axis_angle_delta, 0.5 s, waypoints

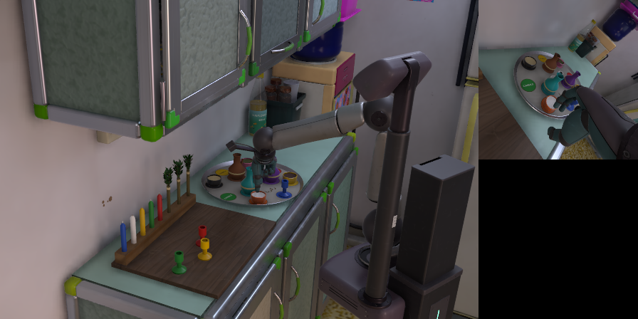R 473 134 109, 4 0 -100, 77 -64 3, 39, tips 15 20 124, 24 73 125, 6 74 125, -10 40 66, -21 39 59. Base. Camera -867 1236 976, 72 -55 -41, -60 -80 3

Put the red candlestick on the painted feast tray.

position: -5.8 20.5 -0.7; rotation: 0.24 0.97 -0.04 1.9; gripper: 3.8; thumb: 0.0 0.0 0.0; index: 0.0 0.0 0.0; middle: 0.0 0.0 0.0; ring: 0.0 0.0 0.0; little: 0.0 0.0 0.0
